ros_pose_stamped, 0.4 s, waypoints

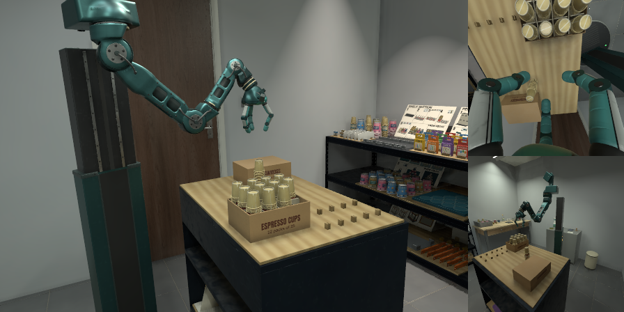R 259 458 354, 0 0 -100, -83 -56 0, 62, tips 0 -39 152, 34 20 153, -34 19 152. Base. Camera 1177 -470 534, -73 65 -22, 67 74 -5
pose: {position: {x: 0.2588, y: 0.4581, z: 0.3537}, orientation: {x: -0.884, y: 0.467, z: -0.002, w: 0.000}}
gripper: {position: 0.0619}
thumb: {thumb_x: 0.0000, thumb_y: -0.0392, thumb_z: 0.1523}
index: {index_x: 0.0343, index_y: 0.0198, index_z: 0.1525}
middle: {middle_x: -0.0337, middle_y: 0.0194, middle_z: 0.1524}
base: {forward: 0.0000, left: 0.0000, turn_left: 0.000}

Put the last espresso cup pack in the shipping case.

pose: {position: {x: 0.1589, y: 0.5709, z: 0.3543}, orientation: {x: -0.931, y: 0.366, z: 0.001, w: 0.001}}
gripper: {position: 0.0623}
thumb: {thumb_x: 0.0000, thumb_y: -0.0398, thumb_z: 0.1523}
index: {index_x: 0.0343, index_y: 0.0199, index_z: 0.1525}
middle: {middle_x: -0.0339, middle_y: 0.0193, middle_z: 0.1524}
